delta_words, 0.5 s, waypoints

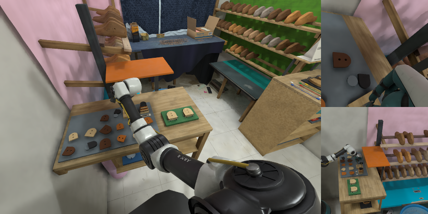R -222 536 553, 0 100 0, -77 0 64, 0, tips 15 38 125, 16 57 125, 6 43 72, -10 40 64, -22 39 58. Base. Head -31 44. Camera 624, 0 69 72, 100 0 0

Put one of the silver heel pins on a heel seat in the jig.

R right 79 up 45 near 12 cw 9t500503499i500498499m500500500r500500500l500500500 B500500500
